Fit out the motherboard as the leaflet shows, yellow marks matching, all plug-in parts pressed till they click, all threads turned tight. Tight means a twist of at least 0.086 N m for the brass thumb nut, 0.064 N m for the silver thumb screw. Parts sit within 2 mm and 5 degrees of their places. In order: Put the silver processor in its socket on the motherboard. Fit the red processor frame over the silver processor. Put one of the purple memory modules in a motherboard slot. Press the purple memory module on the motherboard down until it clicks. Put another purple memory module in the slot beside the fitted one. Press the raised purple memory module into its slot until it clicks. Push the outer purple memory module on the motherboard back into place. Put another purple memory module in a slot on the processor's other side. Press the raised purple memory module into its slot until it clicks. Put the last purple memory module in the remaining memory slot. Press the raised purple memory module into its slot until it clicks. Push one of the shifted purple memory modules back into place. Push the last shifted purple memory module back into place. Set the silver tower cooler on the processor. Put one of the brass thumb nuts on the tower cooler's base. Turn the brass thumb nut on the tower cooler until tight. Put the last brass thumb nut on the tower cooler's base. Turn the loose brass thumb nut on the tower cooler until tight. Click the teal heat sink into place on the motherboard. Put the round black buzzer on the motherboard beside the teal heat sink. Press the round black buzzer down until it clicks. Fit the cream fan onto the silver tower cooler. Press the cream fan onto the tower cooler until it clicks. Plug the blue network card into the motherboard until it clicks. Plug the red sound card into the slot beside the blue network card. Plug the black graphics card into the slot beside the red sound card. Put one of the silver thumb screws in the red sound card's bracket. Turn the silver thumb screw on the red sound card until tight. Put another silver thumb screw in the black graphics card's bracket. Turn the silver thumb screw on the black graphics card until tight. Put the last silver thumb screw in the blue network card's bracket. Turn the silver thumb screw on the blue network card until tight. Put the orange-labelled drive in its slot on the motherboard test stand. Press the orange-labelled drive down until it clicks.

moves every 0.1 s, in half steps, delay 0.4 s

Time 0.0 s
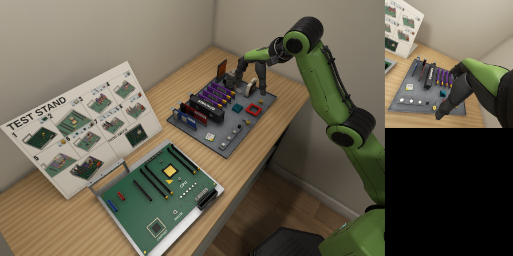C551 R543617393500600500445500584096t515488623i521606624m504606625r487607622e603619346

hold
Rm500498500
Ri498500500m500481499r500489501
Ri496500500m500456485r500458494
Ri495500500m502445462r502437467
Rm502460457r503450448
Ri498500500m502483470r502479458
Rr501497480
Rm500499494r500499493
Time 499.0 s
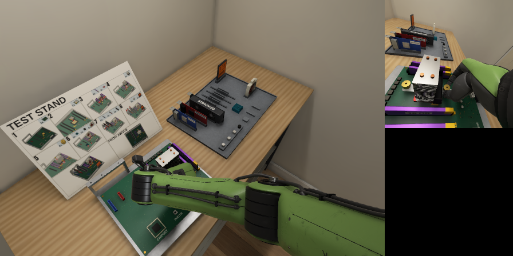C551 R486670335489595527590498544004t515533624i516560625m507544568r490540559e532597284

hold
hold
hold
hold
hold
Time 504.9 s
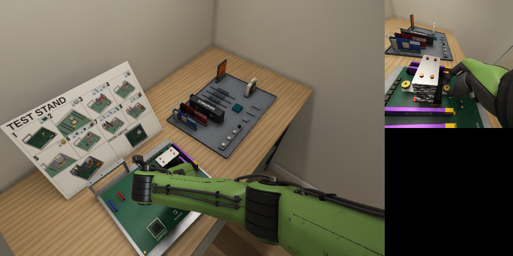C551 R486670335489595527590498544000t504539624i528557626m507545569r490541563e532597284

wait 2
Ri497489496
Rt510507498
hold
Rt507508498
Rt502502500i499495498
Rt498495500i503502499
Rt498494501i502503500
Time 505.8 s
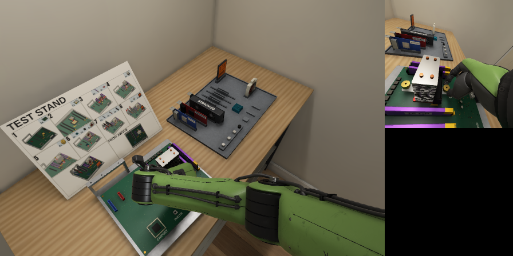C551 R486670335489595527590498544000t506539624i524558626m507545569r490541563e532597284

Rt501493501i499504500
Rt506494500i494504500
Rt509495500i491504500
Rt501500500i499500500
Rt500500501i499500500m500500501
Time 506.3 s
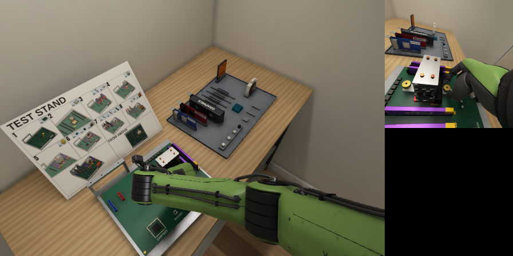C551 R486670335488595527590498544003t504534624i526560626m507545569r490541563e532597284

Rt504499500i496501499m499499504r500499503
Rt506498500m499499504
Rt504497500i496503500
R500500500
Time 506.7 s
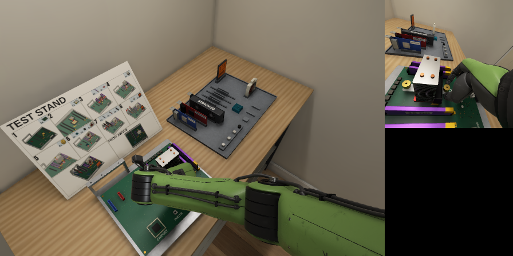C551 R486670335488595527590498544009t509530624i520564626m507545570r490541563e531597284

R500500502t501499500m500500501
hold
hold
hold
Rt500502500i500498500
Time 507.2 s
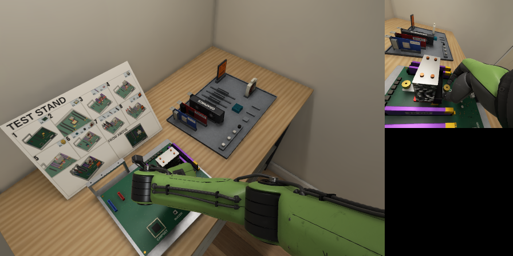C551 R486670335489595527590498544012t514527625i515566625m506544574r490540566e531597284

Rt500506500i500494500
hold
Rt500505500i501494500
Rt500500499i501494500
Rt500504499i501495499
Rt501509497i501491496m500500497r500500498
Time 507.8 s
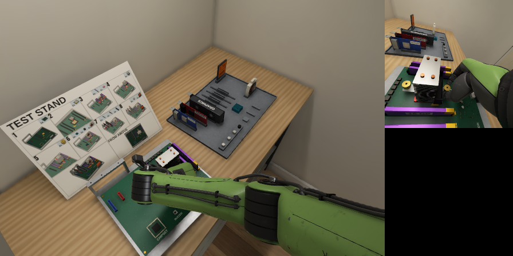C551 R486670335489595527590498544008t515531625i515563626m506544574r490540566e531597284

Rt501515496i502487495r500500497
Rm500500497
Ri502488496m500500497r500500497
Rm500500497r500500497
Rm500500497
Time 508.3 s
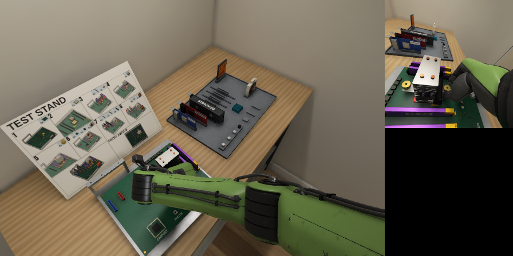C551 R486670335489595527590498544005t515532624i516560626m506544574r490540565e531597284

Rm500500497r500500497
hold
Rm500500497r500501497
hold
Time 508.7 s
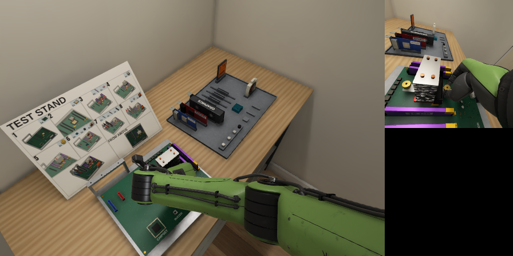C551 R486670335489595527590498544004t515533624i516560625m506544570r490540561e531597284

Rm500500497
Rr500501499
hold
hold
hold
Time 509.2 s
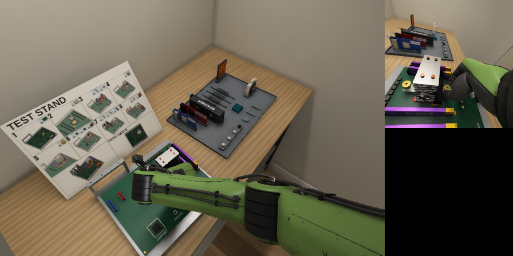C551 R486670335489595527590498544004t515533624i516560625m506544565r490541557e531597284

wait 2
Rt501510497i502490497m500500501r500500501
Rt500498500i500502500m500500502r500499502
Rt499495500i500505500m500500503
Rt496497500i504504500m500500503r500499502
Rt491500500i509500500r500500502
Rt488504500i511496500m500500502r500500502
Rt490506500i509494500r500500502
Rt498508500i503493499m500500502
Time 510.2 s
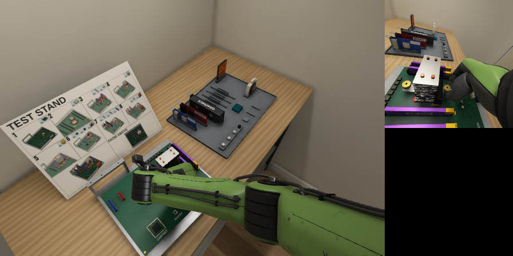C551 R486670335489595527590498544009t515530624i516563625m506544566r490541558e531597284

Rt506511499i497489498r500500501
Rt511513498i493486496r500500501
Rt512508499i494489497
Ri495490496
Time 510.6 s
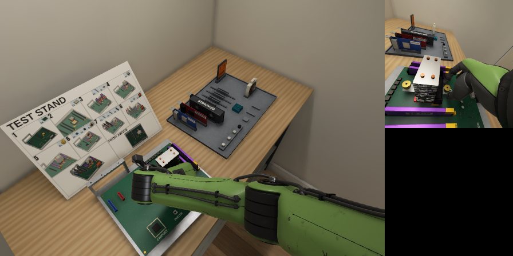C551 R486670335489595527590498544004t502533625i529560626m506544568r490541561e531597284

Ri496490496m500500501
Rt511508498
Rt512509497i496489495
Ri496489495r500500501
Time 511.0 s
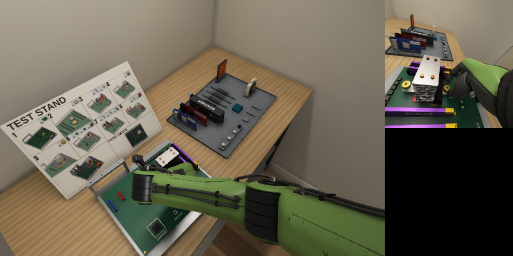C551 R486670335489595527590498544000t505538624i525557626m506544570r490541562e531597284

Rt513510497i496489495
Rt513510497
Ri498488495
Rt507496501i498501500
Rt506493501i499504500
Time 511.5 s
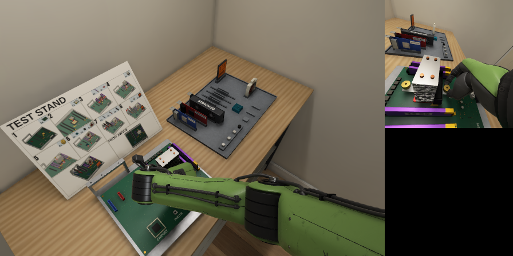C551 R486670335489596527590498544000t506537624i522558626m506544570r490541562e531597284

Rt505492501i500505500
Rt500496500i502503499
Rt495500500i506500500
Rt491504500i508497500
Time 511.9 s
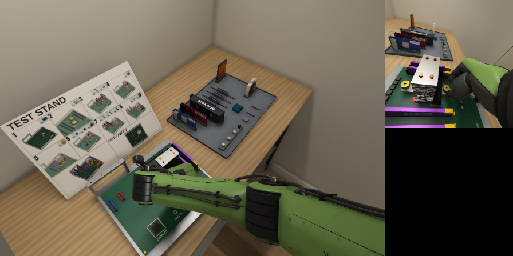C551 R487670335489596527590498544002t508535624i519560626m506544570r490541563e532597284

Rt492506500i508495500
Rt496506500i503494500
Rt503509499i498491498
Rt509512498i494487496
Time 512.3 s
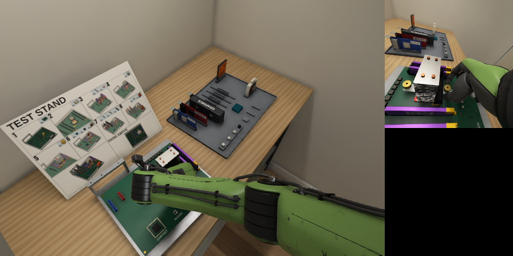C551 R486670335488595527590498544009t508530624i523563625m506544570r490541563e531597284

Rt511512498i494486496
Rt512507499i495490497
hold
hold
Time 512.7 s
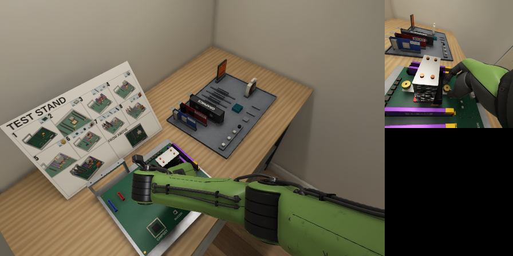C551 R486670335489595527590498544000t504538624i527556625m506544570r490541563e531597284

hold
Rt511508498i496490495
Ri496489495
Rt512509497i496489495
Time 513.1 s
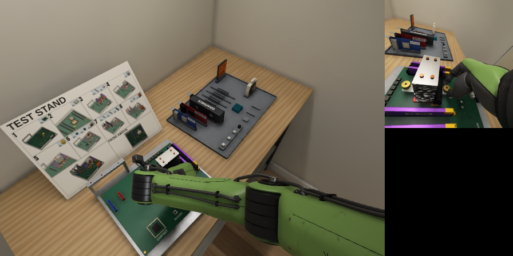C551 R486670335489595527590498544000t506538624i525557626m506544570r490541563e531597284

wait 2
Rt502496501i501502500
Rt500493501i502504500
Ri502504500
Rt498498501i503501500
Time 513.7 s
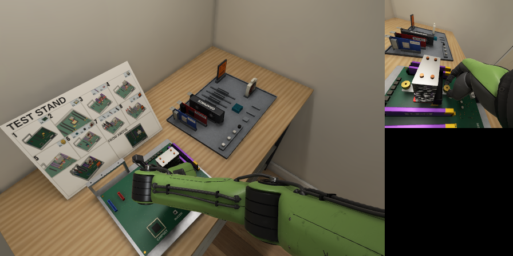C551 R487670335489596527590498544000t506537623i522558626m506544570r490541563e531597284

Rt496502500i504498500
Rt496504500i505497500
Rt498504500i503496500
Rt502506500i499494499
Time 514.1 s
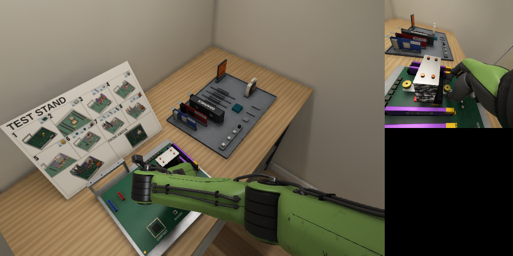C551 R486670335488595527590498544007t506531624i524562626m506544570r490541563e531597284

Rt508510499i495489497
Rt511513498i493486495
Rt512508499i495490497
hold
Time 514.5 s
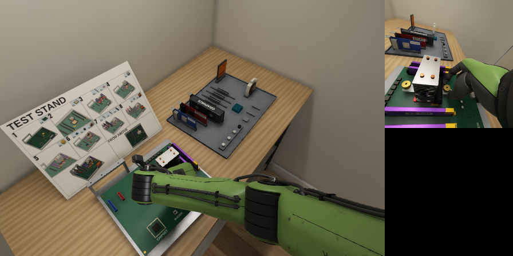C551 R486670335489595527590498544002t502535625i529559626m506544570r490541563e531597284

Rt511507499
hold
hold
Rt511508498i496489495
hold
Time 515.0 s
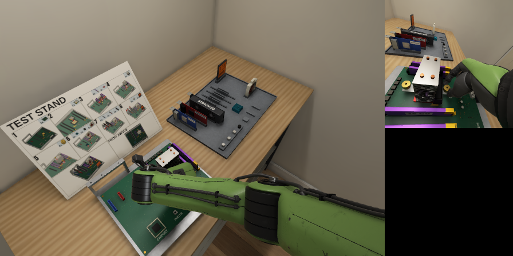C551 R486670335489596527590498544000t505538625i525557626m506544570r490541563e531597284

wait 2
Rt500498500i500500499
Rt498496500i502502500
Rt498495500i503503500
Rt498497500
Rt498500500i502500500
Rt498502500i502498500
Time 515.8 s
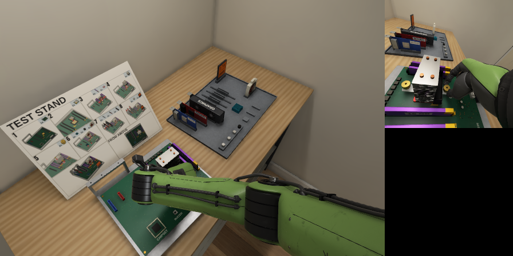C551 R486670335489596527590498544000t505537624i524558626m506544570r490541563e531597284

Rt498502500i502498500
Rt501504500i500496499
Rt506508500i496492498
Rt510512499i493487496
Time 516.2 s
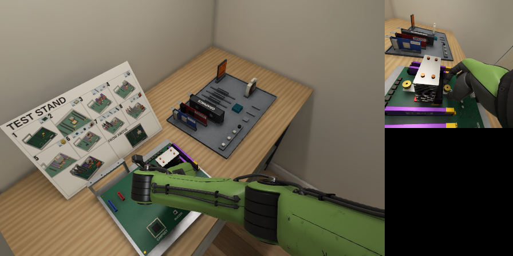C551 R486670335488595527590498544004t503533624i527560626m506544570r490541563e531597284

Rt512508499
Ri496490497
hold
Rt511507499
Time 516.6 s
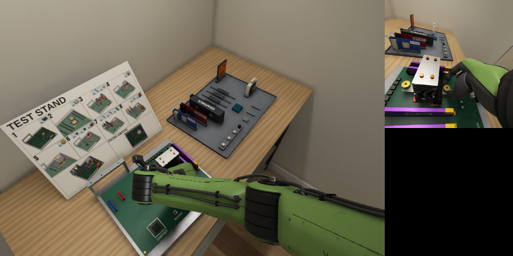C551 R486670335489595527590498544000t503538624i528557625m506544570r490541563e531597284

Ri496490496
hold
hold
hold
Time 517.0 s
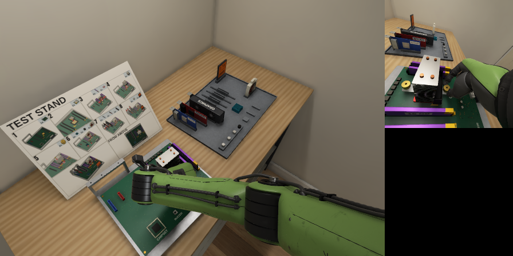C551 R486670335489595527590498544000t505538624i526557626m506544570r490541563e531597284

hold
Rt508511498i497487495
Rt505506499i499491497
Rt499499500i502498499
Rt497496500i504502499
Rt499494500i501504499
Rt504493500i496506500
Rt509493500i491506500
Rt511495500i490504500
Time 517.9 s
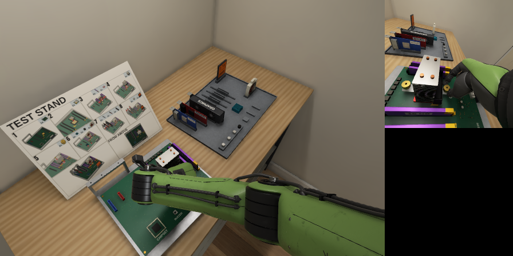C551 R486670335489595527590498544000t504538624i526557626m506544570r490541563e531597284

Rt499501500i501500500
Rt502500500i498501500m500500503r500500502
Rt503499500i496501500m500499504r500499503
Ri496502500r500499503
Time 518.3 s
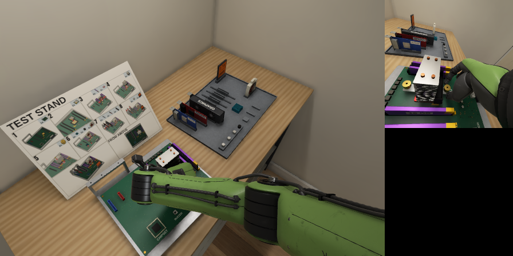C551 R486670335488595527590498544007t507531624i523563625m506544570r490541563e531597284

R500500500500492500500t503498500i497502500
R500500502496480498500
R502500502496470496500
R502500502496468498500
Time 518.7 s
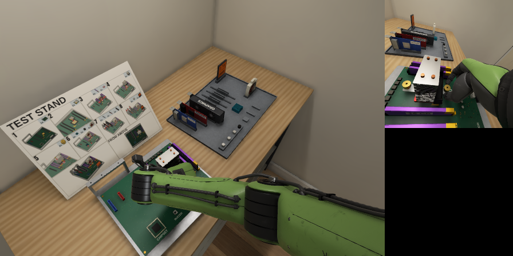C551 R486670335488595527590498544009t511530624i520564625m506544572r490541564e531597284

R500500500498468498500
R500500500498466498500
R500500500498466498500
R502500500500468500500
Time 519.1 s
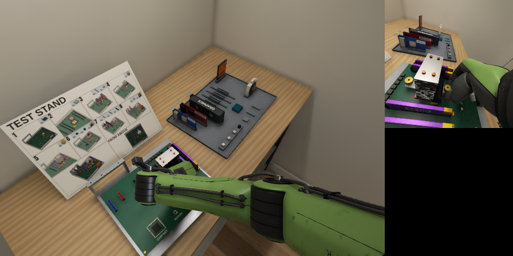C551 R486670335487596524583498555012t515528624i515566625m506543574r490540566e535597285

R500500500500476500500
hold
hold
hold
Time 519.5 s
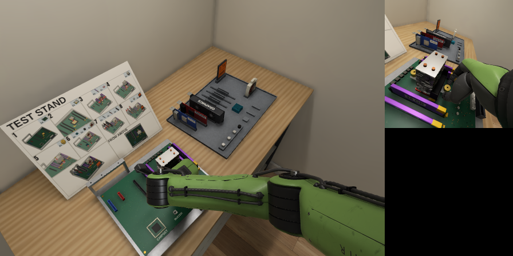C551 R486670335483597518567498574012t515528624i515566625m506543574r490540566e543597287

hold
Rt500505500i500496500
hold
Rt500505500i500495500
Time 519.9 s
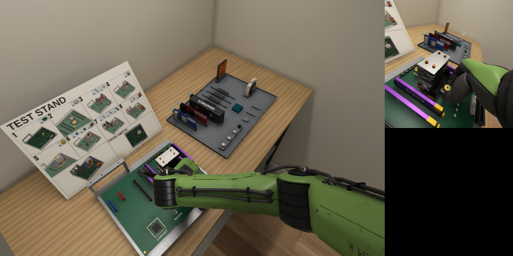C551 R486670335481597516559498581012t515528624i515566625m506543574r490540566e546596288

Rt500504500i500495500
Rt500499500i501495500
Rt500505498i501495498m500500499
Rt501513496i502488496m500500497r500500497
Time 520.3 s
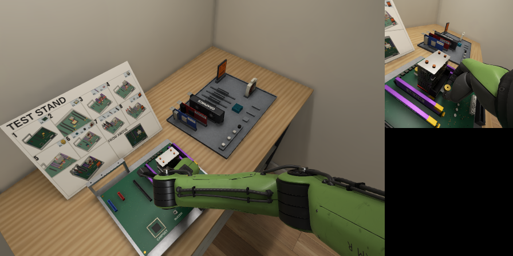C551 R486670335481597516559498581007t515531624i515564625m506543574r490540566e546596288

Rt502520493i503482493
Ri503482493m500500497r500500497
Rt502520493i503481493m500500497r500500497
Rm500500497r500500497
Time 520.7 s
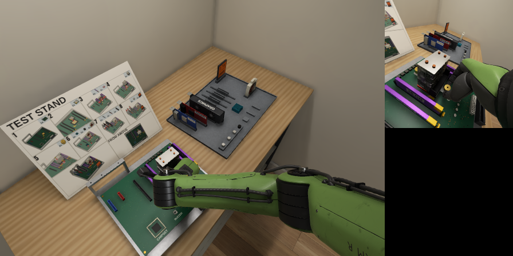C551 R486670335481597516559498581005t515532624i516561626m506543574r490540566e546596288

Rt502519493m500500497r500500497
hold
Rm500500497r500501497
R500500500500508500500
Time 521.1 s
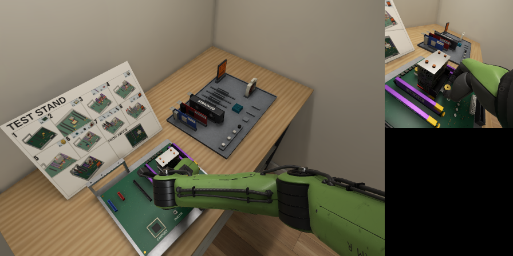C551 R486670335481597516559498581003t515534624i516560625m507543570r490540562e546596288

R500500498500516500500m500500497r500501498
R500500498500518500500
R500500498502518502500m500501498r500501499
R500500498502520502500
